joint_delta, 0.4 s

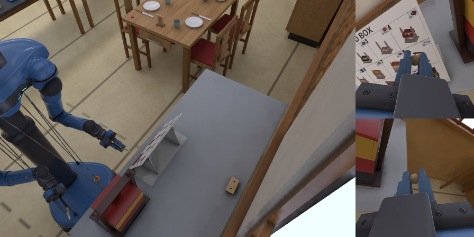R joints -31 -24 138 -49 -64 8, 444 -172 232, 90 -24 -36, 1 -81 59, 16. L joints 2 -27 141 -4 -45 -38, 458 242 230, 92 9 -37, -17 -77 -61, 16. Torso joints 697. Base. Camera 1114 -180 1531, -31 48 -82, 84 54 0

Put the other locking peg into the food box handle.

R537482498515631397484 L497501492566568358484 B500500500
